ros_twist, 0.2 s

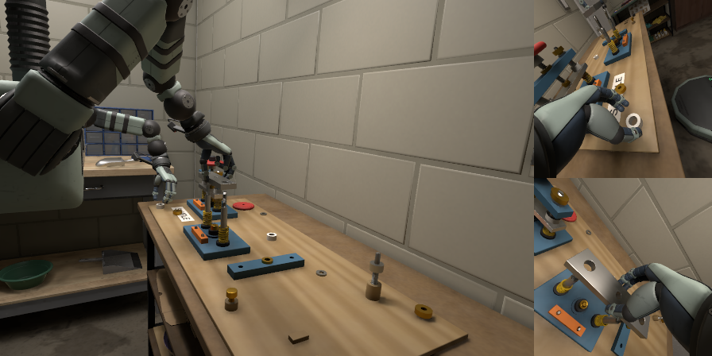R 429 -3 187, 0 -1 -100, 100 0 0, 34, tips 12 15 105, 20 61 105, 5 62 105, -8 36 47. L 356 354 43, -27 -15 -95, -49 87 0, 41, tips 13 -13 105, 20 -66 105, 6 -66 105, -9 -34 55. Base. Camera 146 -787 353, 47 86 -19, 88 -47 6

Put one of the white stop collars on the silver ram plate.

right_twist: {linear: {x: 0.002, y: 0.003, z: -0.020}, angular: {x: 0.06, y: 0.07, z: -0.04}}
right_gripper: {position: 0.019}
right_thumb: {thumb_x: 0.000, thumb_y: 0.000, thumb_z: 0.000}
right_index: {index_x: 0.000, index_y: 0.000, index_z: 0.000}
right_middle: {middle_x: 0.000, middle_y: 0.000, middle_z: 0.000}
right_ring: {ring_x: 0.000, ring_y: 0.000, ring_z: 0.000}
left_twist: {linear: {x: 0.000, y: 0.000, z: 0.000}, angular: {x: 0.00, y: 0.00, z: 0.00}}
left_gripper: {position: 0.041}
left_thumb: {thumb_x: 0.000, thumb_y: 0.000, thumb_z: 0.000}
left_index: {index_x: 0.000, index_y: 0.000, index_z: 0.000}
left_middle: {middle_x: 0.000, middle_y: 0.000, middle_z: 0.000}
left_ring: {ring_x: 0.000, ring_y: 0.000, ring_z: 0.000}
cmd_vel: {linear: {x: 0.000, y: 0.000}, angular: {z: 0.00}}
